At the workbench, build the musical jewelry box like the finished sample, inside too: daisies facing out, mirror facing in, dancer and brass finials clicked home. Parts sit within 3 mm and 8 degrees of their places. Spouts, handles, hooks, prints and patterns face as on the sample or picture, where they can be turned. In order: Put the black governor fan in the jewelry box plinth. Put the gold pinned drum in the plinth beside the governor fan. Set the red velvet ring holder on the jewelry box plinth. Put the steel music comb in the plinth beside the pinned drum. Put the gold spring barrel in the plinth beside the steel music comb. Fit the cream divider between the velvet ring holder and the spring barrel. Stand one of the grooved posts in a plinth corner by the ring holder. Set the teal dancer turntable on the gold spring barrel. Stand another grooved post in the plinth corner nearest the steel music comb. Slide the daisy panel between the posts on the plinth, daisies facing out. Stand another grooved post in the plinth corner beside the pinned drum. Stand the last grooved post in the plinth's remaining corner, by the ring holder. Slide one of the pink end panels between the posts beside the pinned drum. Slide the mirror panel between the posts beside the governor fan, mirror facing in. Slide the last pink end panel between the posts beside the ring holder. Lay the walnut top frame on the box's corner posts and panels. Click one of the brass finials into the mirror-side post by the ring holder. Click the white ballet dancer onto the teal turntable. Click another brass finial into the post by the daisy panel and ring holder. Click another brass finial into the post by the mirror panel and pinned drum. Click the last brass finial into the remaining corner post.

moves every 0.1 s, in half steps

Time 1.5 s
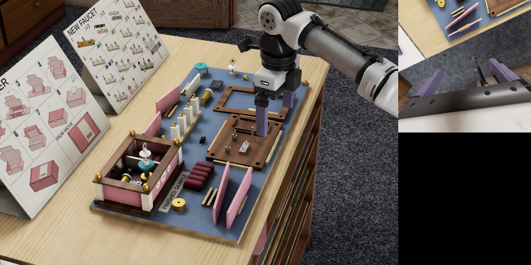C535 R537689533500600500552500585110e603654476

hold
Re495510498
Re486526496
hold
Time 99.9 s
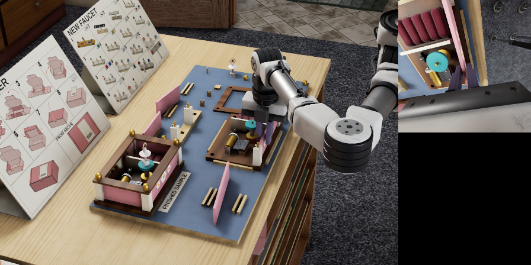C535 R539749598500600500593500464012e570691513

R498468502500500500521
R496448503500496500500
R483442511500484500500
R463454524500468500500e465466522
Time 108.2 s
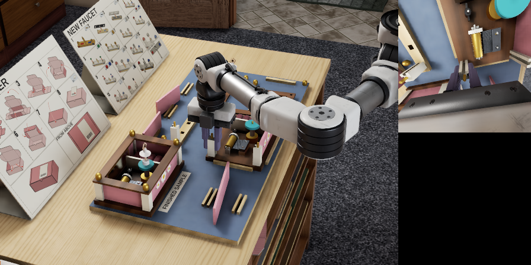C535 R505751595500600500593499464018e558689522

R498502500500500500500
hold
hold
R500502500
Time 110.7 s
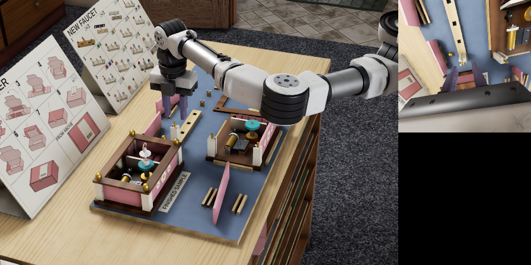C535 R482736609501600499593499464033e541682542

R496512503
R500506500502500500500
hold
hold
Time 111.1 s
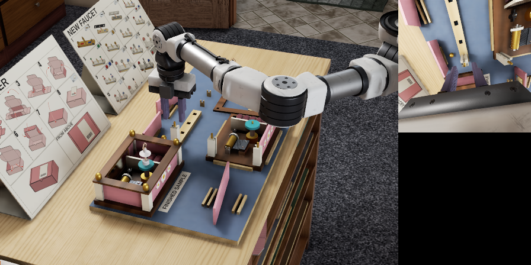C535 R481738610501600500593499464033e541683542

hold
R500504500
R500512500500500502500
R500526500
R500536498
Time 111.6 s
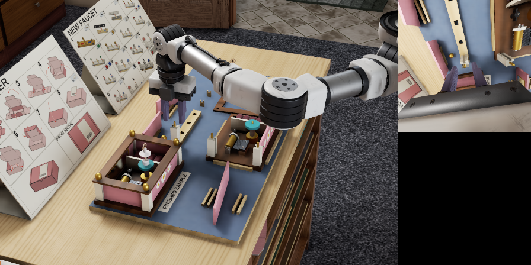C535 R481740610500600500593500464033e541685542

R500542498
R500542500e498516500
R500538502
R500528500
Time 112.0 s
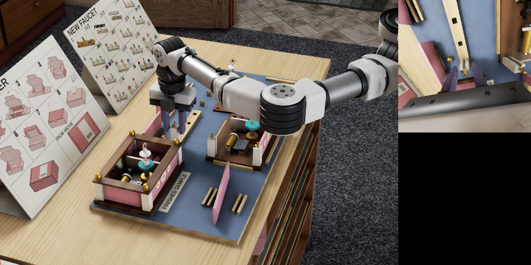C535 R481748610500600500593500464033e541688541

R502522500
R500512500
hold
hold
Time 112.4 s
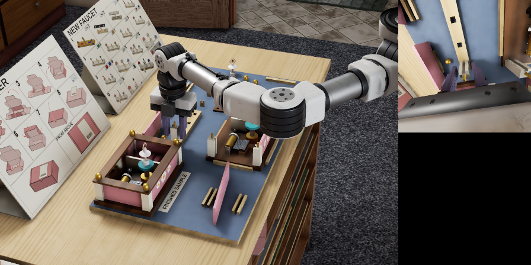C535 R481751610500600500593500464033e541690541

hold
R500500500498500500477
hold
R500500500
hold
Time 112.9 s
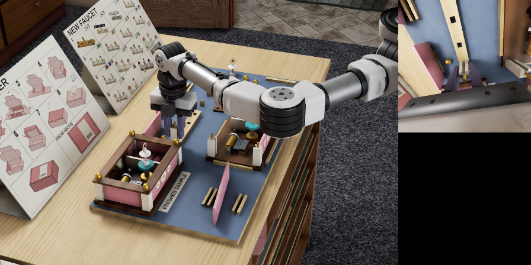C535 R481751610500600500593500464023e541690542

hold
hold
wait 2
R500490500
R500476500500498500500
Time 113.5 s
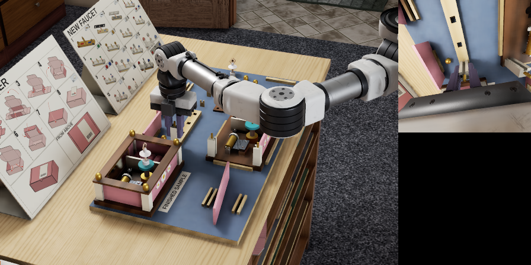C535 R481751609500600500593500464018e541690542

R505458503500488500500
R511448508500474500500
R521458515500454500500e500476500
R529476520500436500500e500482500
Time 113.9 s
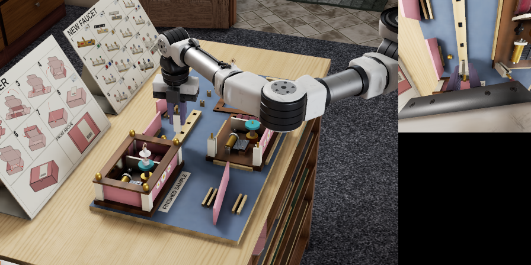C535 R483742611500600500598500480018e541686541

R534492523500426500500e502492498
R534500525500424500500e502500498
R534500525502424500500e502496498
R534498525502424500500e500496500
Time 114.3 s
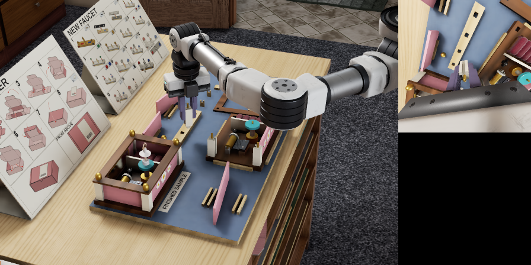C535 R491741616499600500593501537018e541684541

R534498525500422500500e499492504
R534500525500422500500
R534500525500422498500
R534496525502424500500
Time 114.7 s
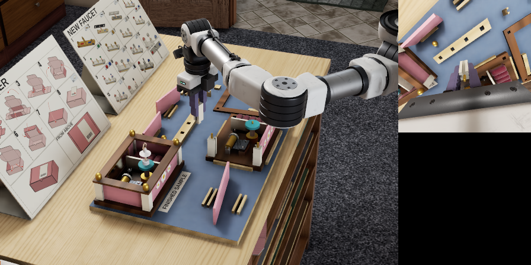C535 R498741621500600499561501579018e541683542

R534500525500424500500e497492505
R534500525500422500500e497490505
R534500525500422498500e494490511
R534500525500424500500e494496511
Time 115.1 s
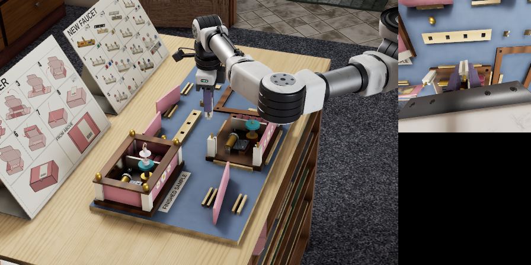C535 R505741626500600499512501599018e540682543

R534500525500424500500e495492509
R534498525500422500500
R534500523502422500500
R534498525502424500500
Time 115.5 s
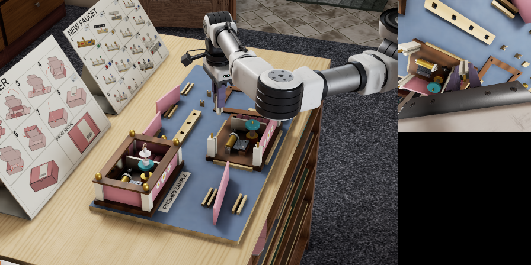C535 R511740631500600499461501592018e539681545

R534498525500424500500e494492511
R534500525500422498500e492486515
R534500525500422498500e492488515
R532506523500426500500e492494515
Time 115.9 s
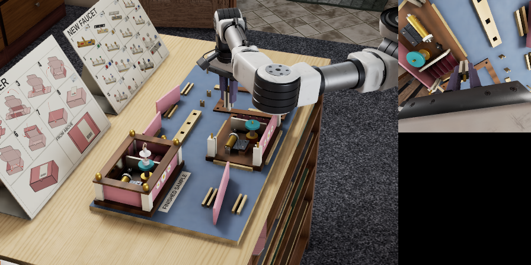C535 R518740636501600499420501559018e538679547

R527518520500440500500e494502511
R519530515500456500500e494508511
R511530506500474500500
R505522503
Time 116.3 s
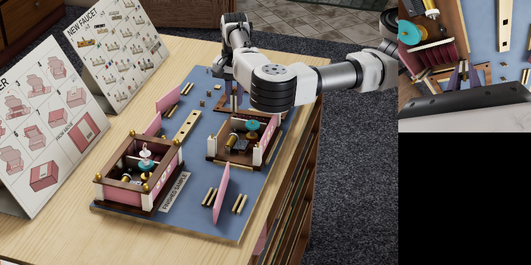C535 R522745638501600499407501536018e537680550

hold
R500504500
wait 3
R498502500
R498508500502500500500
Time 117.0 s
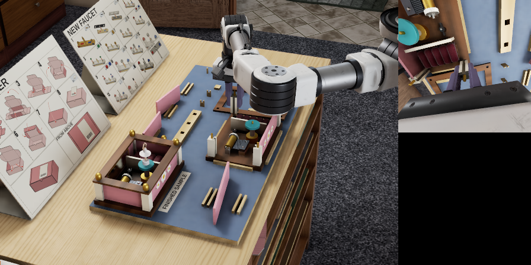C535 R522747638501600499407501536018e537681550

R500512500
R500512500
R500512500500500502500
R500512500
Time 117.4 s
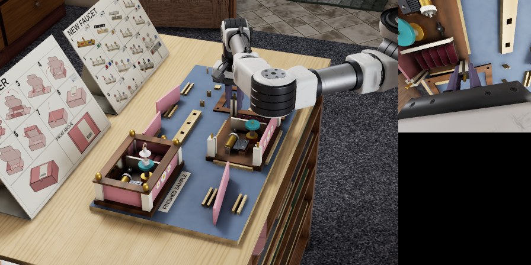C535 R522749638500600500407500536018e537682549

R500514500
R500514500
R500516500
R500518500
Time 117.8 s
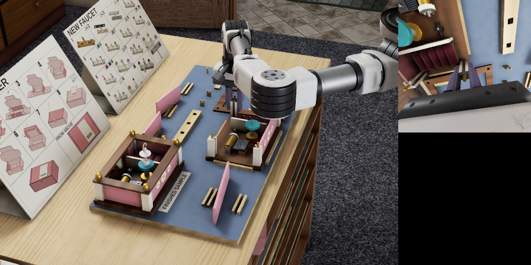C535 R522750638500600500407500536018e537683549

R500520500
R500522500
R500522500
R500526500
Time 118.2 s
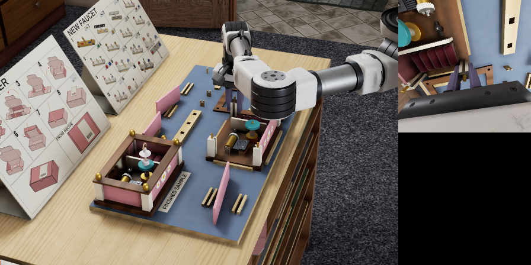C535 R522751638500600500407500536018e536684549

R498502500
hold
hold
hold
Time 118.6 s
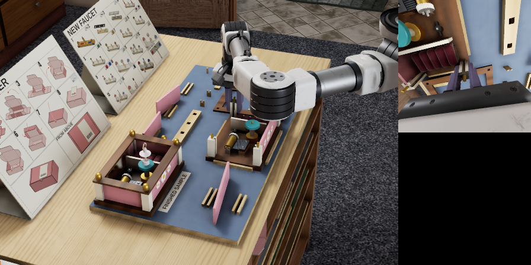C535 R521751638500600500407500536018e536684549

R500502500
hold
R500502500500500500510
R502502500500500500508
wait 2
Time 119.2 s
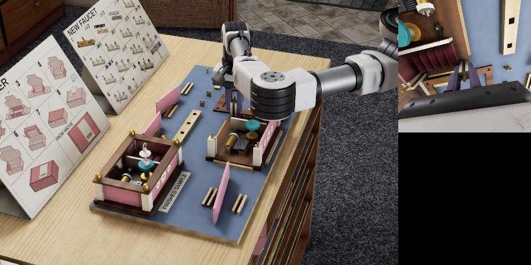C535 R522751638500600500407500536020e536684549

R500502500
hold
hold
R500492500
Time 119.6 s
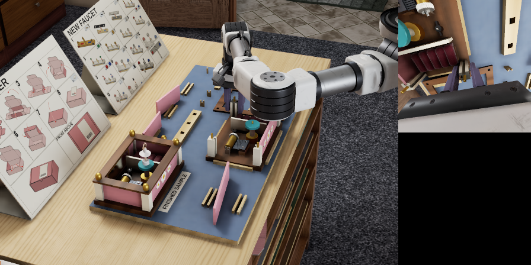C535 R522751638500600500407500536026e536684549

R500480500
R500458500
R500440500
R490436502500502500500e501466506
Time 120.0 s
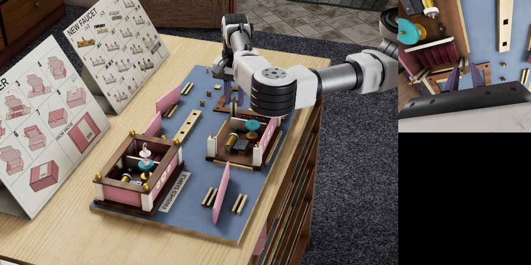C535 R522744638500600500407500536026e537681549

R479444507500504500494e498466512
R452468518500506498500
R429490528500510498500
R424502530500510500500
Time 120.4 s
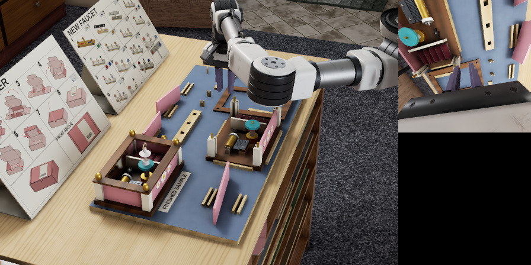C535 R515736641501600500408501539021e535678554

R433504527500510502500
R441502522500508502500e486500537
R443504521500508500500
R443504521500508500500
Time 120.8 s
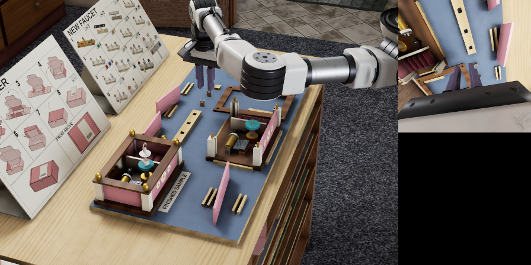C535 R500737646501600500411501545020e532679562

R443504521500508500500
R443502521500506502500
R443504521500508502500
R431506527500510502500e488502553
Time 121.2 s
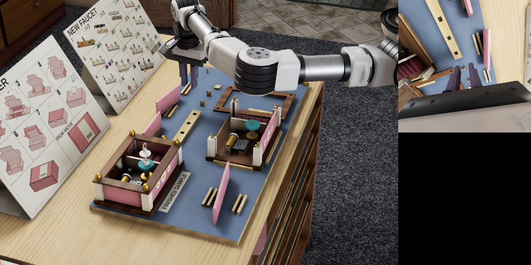C535 R489738651501600500413501550020e529681570

R418510531500512500500e485504573
R427520528500510500500
R452532518
R477532510500502502500
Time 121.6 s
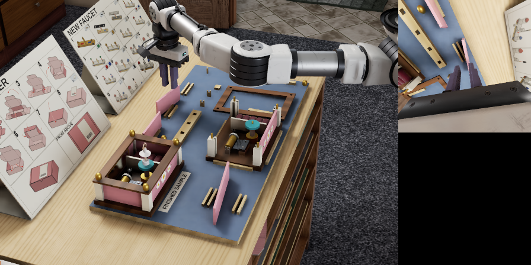C535 R477741656502600500417502555020e527683582

R490524504
hold
R500504500
hold
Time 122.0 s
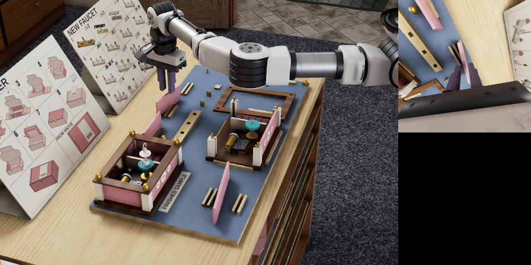C535 R475745657501600500417501555020e527685583

R500500500
hold
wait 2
R500506500
R500512500500500502500
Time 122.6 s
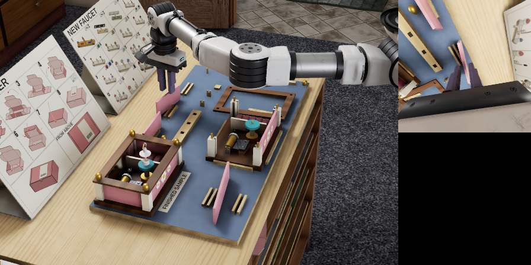C535 R474745657501600500417501555020e527685583

R500522500
R500530500
R500532500
R500528500
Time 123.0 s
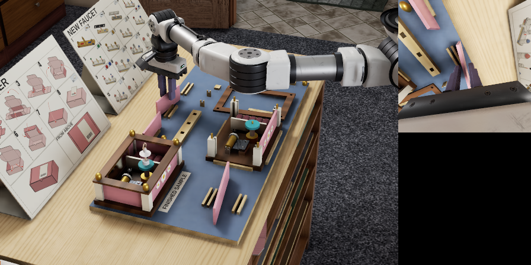C535 R475750657500600500417500555020e527688582

R500518500
R500510500e500498500
R500504500
hold
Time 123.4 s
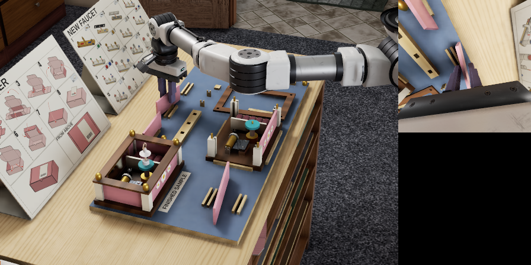C535 R474753657500600500417500555020e527688583

hold
R500500500500500500480
hold
hold
hold
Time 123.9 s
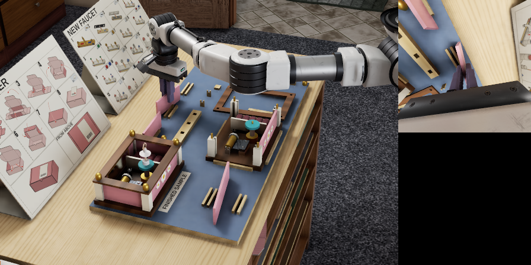C535 R475753657500600500417500555005e527688583

hold
hold
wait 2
R500490500
R500478500500502500500
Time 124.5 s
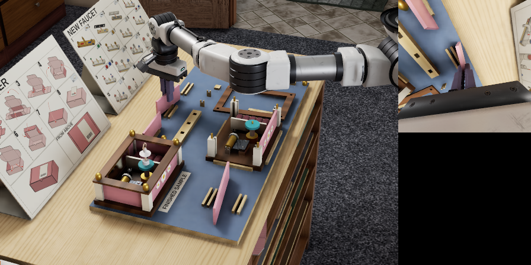C535 R475752657500600500417500555004e527688583

R503454493500504500500
R510438484500510500500
R526434459500522500500e508464448
R542446436500536500500e514466423
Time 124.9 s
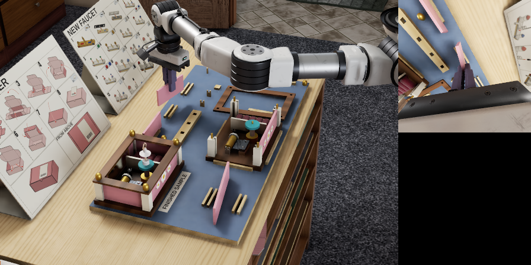C535 R478740651500600500423500564004e527683578

R557458414500548500500e526472395
R564472405498554498500e533482391
R567476400498558498500e542488386
R567478400500558498500e546492395
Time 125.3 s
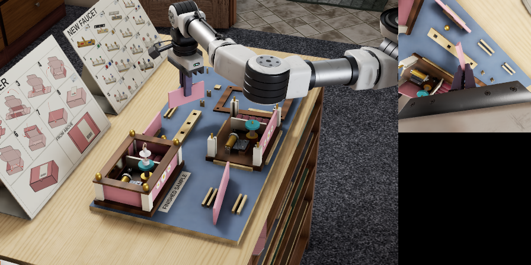C535 R489735635499600500447500585004e534679557

R569478400500558498500e554492396
R569478400500558498500
R569478400500560498500
R567478400500560498500e574498407
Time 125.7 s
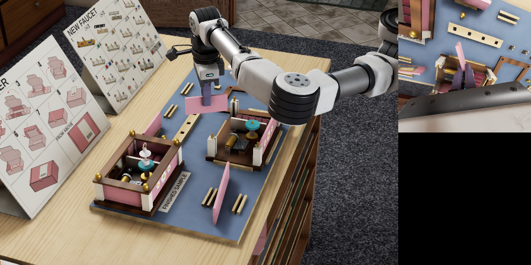C535 R504730613500600500490500599004e546678536

R567478400498558498500
R565480402498556498500
R559494414500550498500
R549510427500542498500e570522442
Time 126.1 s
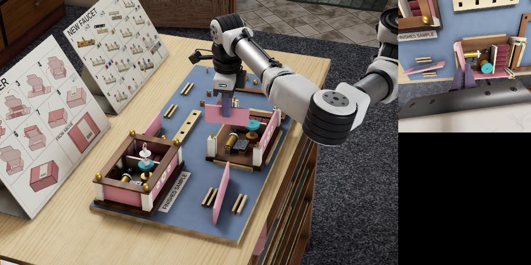C535 R515727597500600500522500597004e561679520

R531530453500528500500e551520462
R516540473500516500500
R506538489
R501522496
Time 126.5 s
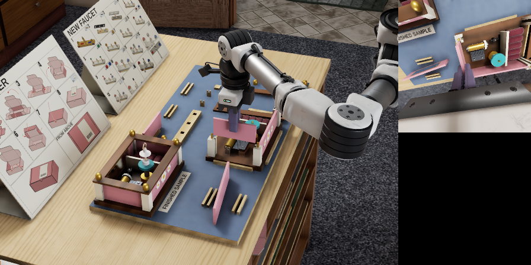C535 R519734590500600500536500593004e569683514

R502510500
R500502500500500500500
R500500500
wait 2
R500502500
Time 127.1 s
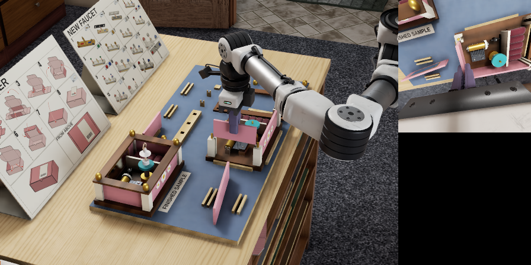C535 R519735590500600500536500593004e569684514

R500508500
R500512500500502500500
R500512500
R500512500
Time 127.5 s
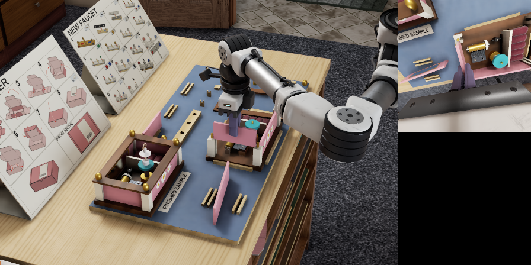C535 R519737590500600500537500593004e569685514

R500512500
R500512500
R500510500
R500512500
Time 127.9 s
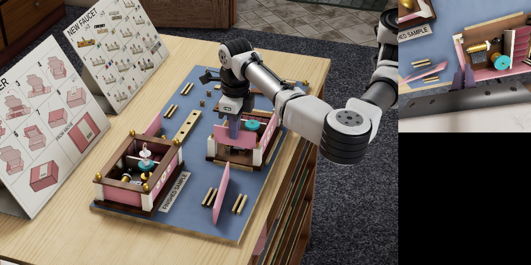C535 R519739590500600500537500593004e569687514

R500512500
R500512500
R500510500
R500512500
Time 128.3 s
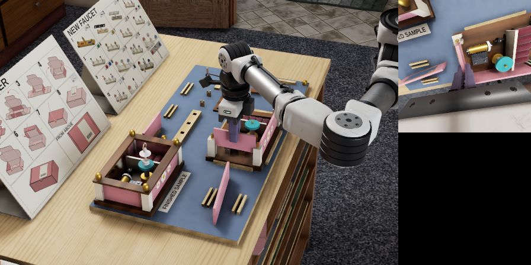C535 R519741590500600500536500593004e569688514

R500512500
R500512500
R500510500
R500512500
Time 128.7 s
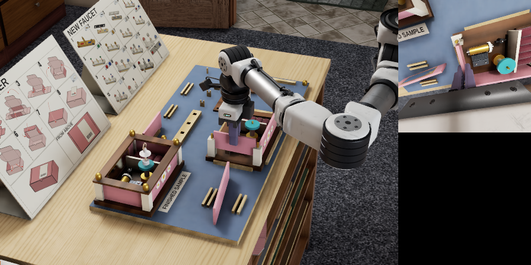C535 R519744590500600500536500593004e569689514

R500512500
R500512500
R500510500
R500512500e498498502
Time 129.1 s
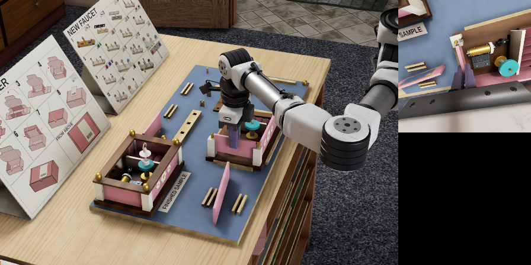C535 R519746590500600500536500593004e569691514

R500512500
R500512500
R500510500
R500510500
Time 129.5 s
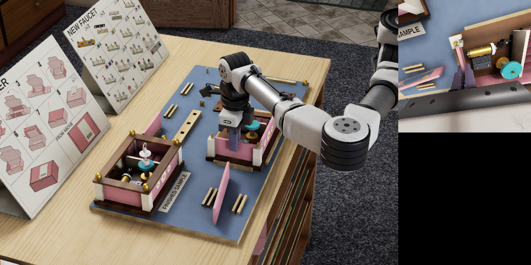C535 R519748590500600500536500593004e569691514

R500510500
R500508500
hold
R500502500
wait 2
R500502500500500500510
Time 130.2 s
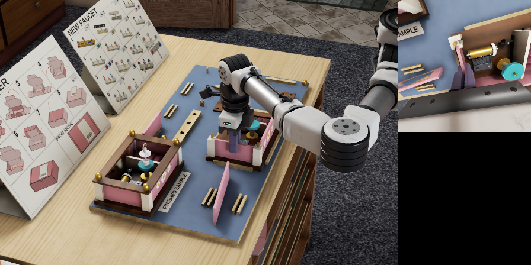C535 R519750590500600500536500593004e569692514

R500502500500500500508
hold
hold
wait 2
R500496500
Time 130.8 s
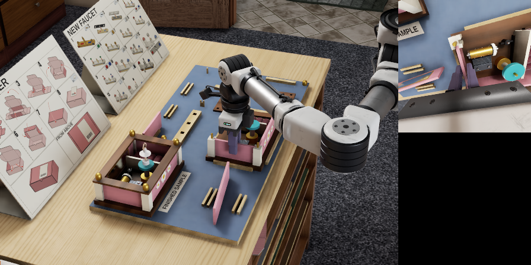C535 R519750590500600500536500593012e569692514

R500488500
R500474500500498500507
R499456496500494500500
R496452490500484500500
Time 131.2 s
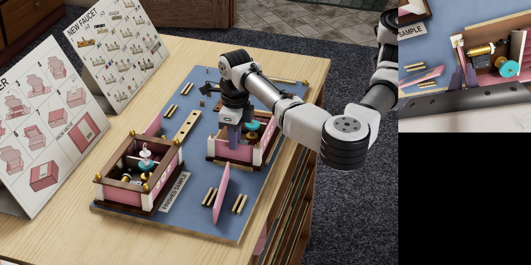C535 R519746590500600500535500593012e569690514

R492464477500462500500
R491484467500442500500e518486489
R489496459500430500500
R489500457500426500500
